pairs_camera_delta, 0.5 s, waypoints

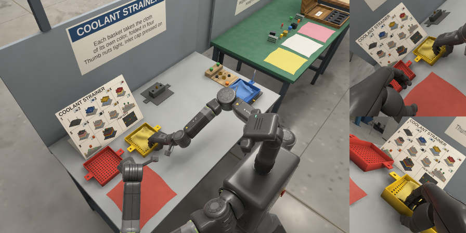R -117 173 1402, -31 57 76, -82 -56 8, 18, tips 15 31 125, 21 63 125, 4 64 126, -12 64 122, -28 66 109. L -184 255 1143, 8 62 78, 53 64 -56, 42, tips 15 -18 124, 24 -75 125, 6 -76 125, -10 -41 66, -21 -39 60. Base. Camera 1188, 0 -66 -75

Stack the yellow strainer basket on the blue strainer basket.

R: position x=+0 y=+1 z=+1 rotation rx=+0.0 ry=+0.0 rz=+0.0 grip=-14 thumb thumb_x=+0 thumb_y=+8 thumb_z=+0 index index_x=+0 index_y=-7 index_z=+0 middle middle_x=+0 middle_y=-9 middle_z=+0 ring ring_x=+0 ring_y=-9 ring_z=+0 little little_x=+1 little_y=-8 little_z=+0 | L: position x=+0 y=+0 z=+0 grip=+1 thumb thumb_x=+0 thumb_y=+0 thumb_z=+0 index index_x=+0 index_y=+0 index_z=+0 middle middle_x=+0 middle_y=+0 middle_z=+0 ring ring_x=+0 ring_y=+0 ring_z=+0 little little_x=+0 little_y=+0 little_z=-1 | base forward=+0 left=+0 turn_left=+0.0
